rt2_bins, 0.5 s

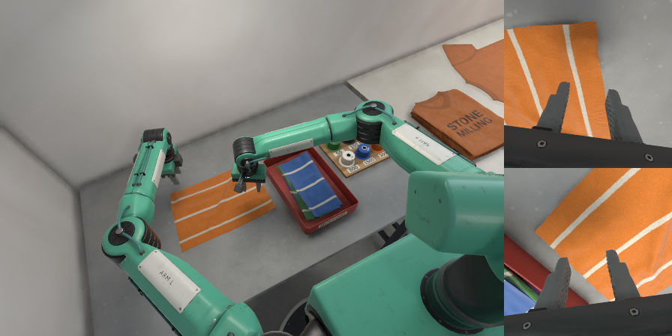R 597 88 113, 1 -1 -100, 52 86 0, 40. L 774 319 121, 0 0 -100, 93 -37 0, 40. Base. Camera 87 242 957, 56 -18 -80, -42 -90 -9

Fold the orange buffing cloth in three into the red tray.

0 110 147 123 127 129 179 162 128 88 124 128 126 58 162 128 128 128
